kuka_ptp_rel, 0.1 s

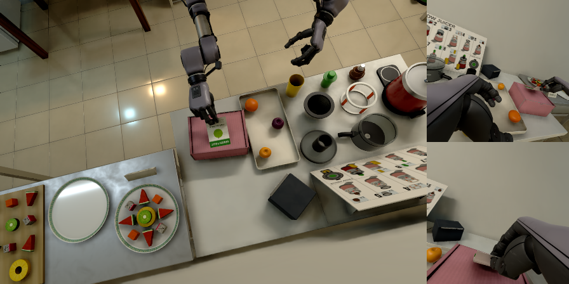R joints -8 -5 100 -4 -23 18, 528 -235 156, 55 19 -82, 83 -26 49, 0, tips 14 39 123, 21 49 125, 5 53 125, -12 43 56, -28 40 51. L joints -24 3 122 54 -56 11, 356 101 172, 1 -85 -53, -100 -2 0, 58, tips 15 -10 124, 24 -83 125, 5 -83 125, -11 -40 66, -27 -37 60. Torso joints 559. Base. Camera 867 -240 938, -31 -3 -95, 23 97 -10

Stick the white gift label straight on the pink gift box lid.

R: PTP_REL {A1 -0.40, A2 0.02, A3 -1.26, A4 -0.18, A5 1.66, A6 0.22}
L: GRIP(57.6)
